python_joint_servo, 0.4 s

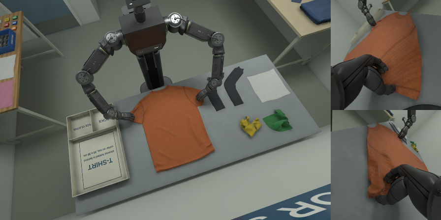R joints 64 62 -104 78 134 -44 -97, 446 -323 15, 0 0 -100, 15 99 0, 42, tips 13 12 104, 18 67 105, 3 67 106, -11 67 102, -23 69 92. L joints 66 58 -105 75 135 -45 -96, 467 305 14, -1 0 -100, -14 99 0, 42, tips 13 -12 104, 18 -67 105, 4 -66 105, -10 -67 102, -23 -69 92. Torso joints 794. Base. Camera 925 -74 1187, -35 5 -93, 31 95 -7
right.servo_j([1.124, 1.088, -1.816, 1.366, 2.345, -0.775, -1.692])
right.gripper.move(0.042)
right.move_thumb(0.013, 0.012, 0.104)
right.move_index(0.018, 0.067, 0.105)
right.move_middle(0.003, 0.067, 0.106)
right.move_ring(-0.011, 0.067, 0.102)
right.move_little(-0.023, 0.069, 0.092)
left.servo_j([1.155, 1.008, -1.841, 1.304, 2.360, -0.780, -1.668])
left.gripper.move(0.042)
left.move_thumb(0.013, -0.012, 0.104)
left.move_index(0.018, -0.067, 0.105)
left.move_middle(0.004, -0.066, 0.105)
left.move_ring(-0.010, -0.067, 0.102)
left.move_little(-0.023, -0.069, 0.092)
torso.move(0.794)
base.move(0.000, 0.000, 0.000)

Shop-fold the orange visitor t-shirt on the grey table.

right.servo_j([1.119, 1.084, -1.817, 1.360, 2.347, -0.770, -1.699])
right.gripper.move(0.041)
right.move_thumb(0.013, 0.013, 0.104)
right.move_index(0.018, 0.065, 0.105)
right.move_middle(0.003, 0.065, 0.105)
right.move_ring(-0.011, 0.066, 0.102)
left.servo_j([1.149, 1.002, -1.838, 1.297, 2.362, -0.778, -1.673])
left.move_thumb(0.013, -0.014, 0.105)
left.move_index(0.018, -0.065, 0.105)
left.move_middle(0.003, -0.066, 0.105)
left.move_ring(-0.010, -0.066, 0.102)
left.move_little(-0.023, -0.068, 0.092)
